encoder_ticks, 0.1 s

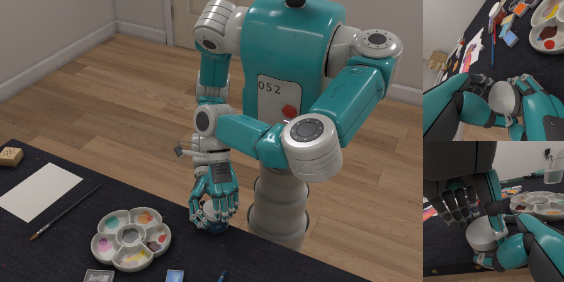R joints -21 18 -19 123 9 -20 69, 281 -34 21, 37 83 -42, 92 -39 3, 41, tips 9 6 82, 17 56 83, 5 58 82, -7 29 37, -14 27 34. L joints 83 -2 -105 106 -128 112 -33, 279 -34 46, 1 0 -100, -79 -62 -1, 48, tips 10 0 83, 14 -58 83, 2 -57 83, -8 -52 80, -18 -50 72. Torso joints 294. Camera 805 246 661, -69 -38 -61, -48 88 -1
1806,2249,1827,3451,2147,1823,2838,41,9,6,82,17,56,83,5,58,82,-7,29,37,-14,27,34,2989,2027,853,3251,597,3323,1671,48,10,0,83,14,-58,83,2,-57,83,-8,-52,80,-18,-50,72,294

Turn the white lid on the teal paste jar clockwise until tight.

1806,2248,1826,3449,2146,1825,2837,27,13,43,69,15,38,81,4,38,78,-7,28,37,-14,26,34,2986,2025,849,3251,594,3320,1671,30,12,-33,76,14,-44,82,3,-50,82,-8,-55,80,-18,-56,72,294
